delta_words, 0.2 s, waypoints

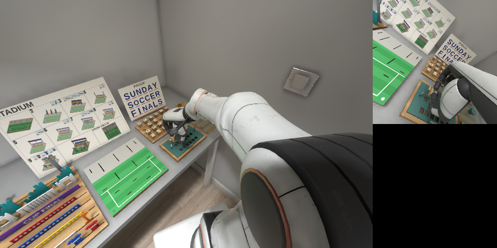R -54 571 494, 0 100 0, -69 0 72, 3, tips 25 49 155, 26 82 157, 9 64 89, -14 61 79, -31 59 72. Camera 637, 0 70 72, 100 0 0

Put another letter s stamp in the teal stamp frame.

R right 5 down 7 near 6 tipright 1 close 3t501507497i501495497m500499500r500500500l501500500
